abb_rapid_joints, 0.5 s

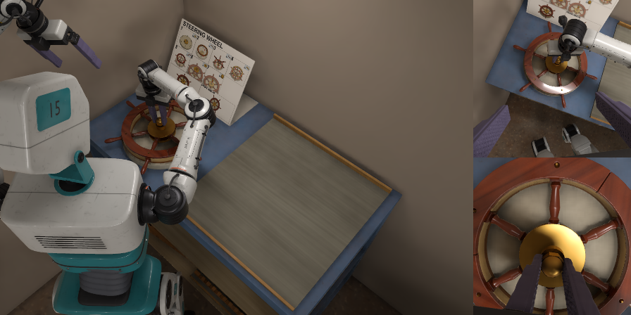R joints 98 15 -103 61 -78 85 62, 578 -107 105, 0 0 -100, -30 -95 0, 30. L joints 142 19 -85 67 -55 105 -131, 416 52 529, 27 -25 -93, -23 -95 19, 128. Torso joints 364. Base. Camera -511 -426 1311, 60 1 -80, 2 -100 0
T_ROB_R: MoveAbsJ [98.2,15.2,-102.6,61.4,-78.0,84.7,62.3], vmax, fine, tool0;
T_ROB_R: g_MoveTo 30.1;
T_ROB_L: MoveAbsJ [141.9,19.0,-84.7,67.0,-54.8,105.2,-130.6], vmax, fine, tool0;
T_ROB_L: g_MoveTo 128.0;
Set_torso [363.7];
Set_base [0.0,0.0,0.0];

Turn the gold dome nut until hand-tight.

T_ROB_R: MoveAbsJ [99.3,14.9,-104.9,61.0,-76.0,83.6,119.1], vmax, fine, tool0;
T_ROB_R: g_MoveTo 0.0;
T_ROB_L: MoveAbsJ [141.9,19.0,-84.7,66.9,-54.8,105.2,-130.6], vmax, fine, tool0;
